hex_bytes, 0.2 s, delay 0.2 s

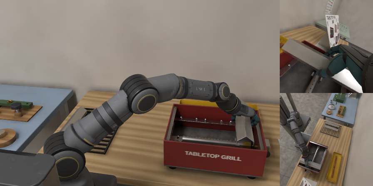R 361 633 933, 10 90 42, 98 0 -22, 51, tips 12 7 104, 19 70 105, 5 70 105. Base. Camera 1621, -2 47 88, 100 4 0

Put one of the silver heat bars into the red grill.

7C18068707FF82781F8E6800800800800800800800800800800800800
